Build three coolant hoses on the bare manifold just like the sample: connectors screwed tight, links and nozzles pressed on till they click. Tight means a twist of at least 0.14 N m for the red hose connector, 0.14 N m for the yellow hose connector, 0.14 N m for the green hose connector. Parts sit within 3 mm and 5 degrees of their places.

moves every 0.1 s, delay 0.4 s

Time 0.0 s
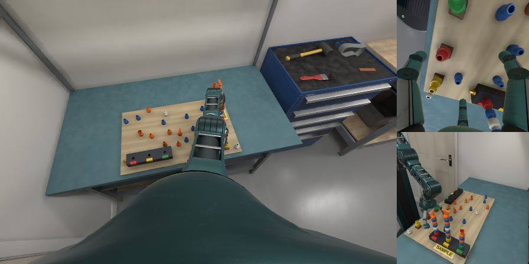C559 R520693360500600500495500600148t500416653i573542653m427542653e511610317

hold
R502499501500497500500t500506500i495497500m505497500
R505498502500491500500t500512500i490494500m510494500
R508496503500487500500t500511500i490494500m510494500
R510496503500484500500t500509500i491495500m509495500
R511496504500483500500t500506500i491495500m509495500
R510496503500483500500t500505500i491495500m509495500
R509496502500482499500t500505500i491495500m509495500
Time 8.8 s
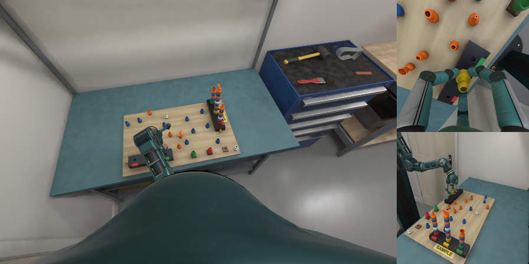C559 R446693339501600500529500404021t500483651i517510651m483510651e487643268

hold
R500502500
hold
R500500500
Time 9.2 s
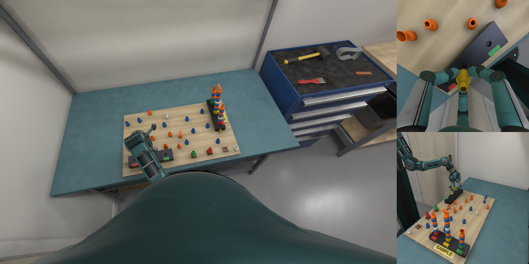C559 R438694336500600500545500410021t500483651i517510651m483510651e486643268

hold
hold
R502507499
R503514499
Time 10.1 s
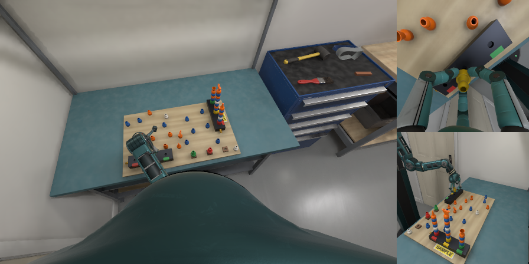C559 R439698336500600500544500410021t500483651i517510651m483510651e487644267

R500503501500504500500
R500501501500520500500
R501500501500539500500
R501501501500550500500
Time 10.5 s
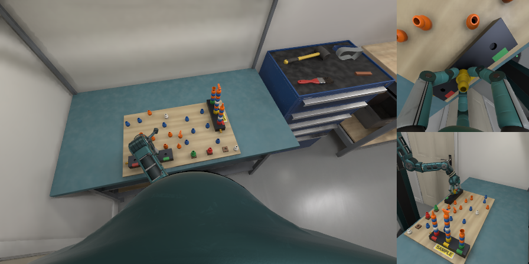C559 R439702336500600500544500410021t500483651i517510651m483510651e487644267

R501501500500554499500
R501500500500554499500
R501500500500554500500
R501500500500554500500
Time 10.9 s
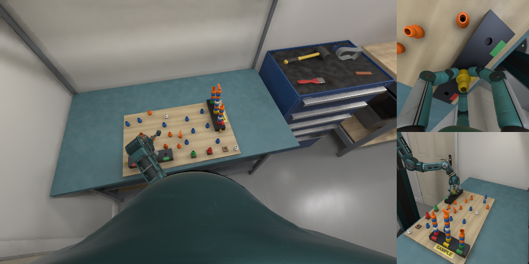C559 R440702336499600500510500400021t500483651i517510651m483510651e483643269

R501500499499555500500
R501500499499555500500
R501500499499554500500
R501500499499553500500
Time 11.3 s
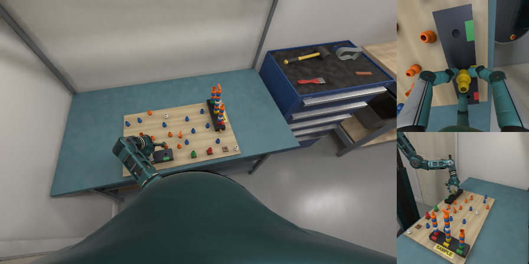C559 R440702336499600500438500422021t500483651i517510651m483510651e474637276

R501500499499551500500
R501498499499535499500
R501495499499515499500
R501495499500503500500
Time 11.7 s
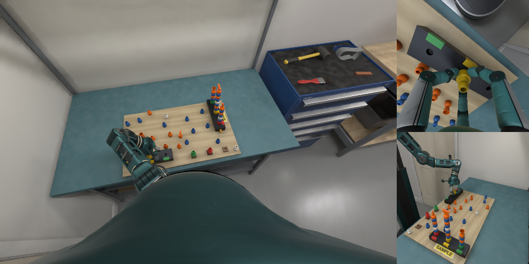C559 R440702335500600500401500487021t500483651i517510651m483510651e466628287

hold
hold
R500498499t500523487i471484480m529483480
R499500500500498501500t500509496i488493494m512493494
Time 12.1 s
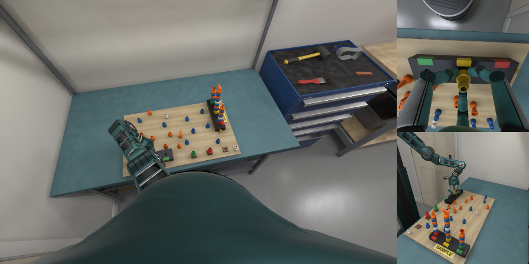C559 R441702335501600499404501528021t500483651i517510651m483510651e464623291

R499500500500497501500t500499500i500500501m500500501
R499500500500494500500t500499500i501500500m499500500
R498501500500477500500t500499500i501501500m499501500
R498501500500459501500t500499499
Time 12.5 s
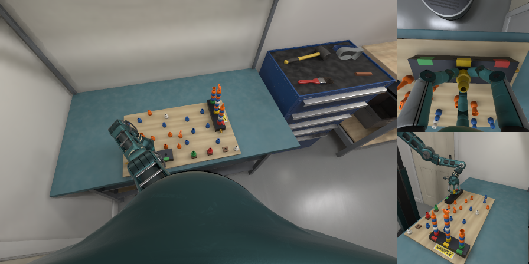C559 R440702335501600500404501528021t500483651i517510651m483510651e463623292

R499501500501449501500
R500500500501447500500m500500499
R500500500501446500500
R500500500500447500500
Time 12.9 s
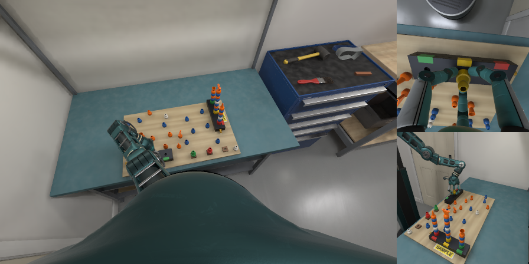C559 R440702335500600499400500507026t500479652i518511652m481511652e464627288

R500500500500447500500t500502499
R500500500501447500500
R500500500501447501500
R500500499500447501500i500500499
